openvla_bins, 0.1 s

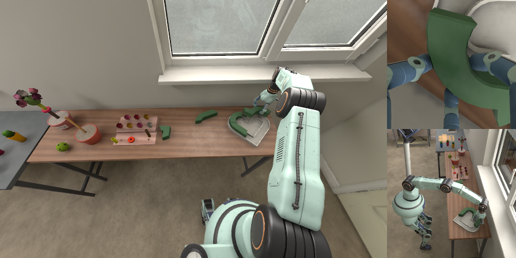R 458 -140 880, -1 55 83, -94 27 -19, 43, tips 0 -30 146, 26 15 146, -25 14 146. Base. Camera 763, 0 -53 -85

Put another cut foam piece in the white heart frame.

128 131 132 128 128 128 51 128 128 128 128 128 128 128 128 128 128 128 128
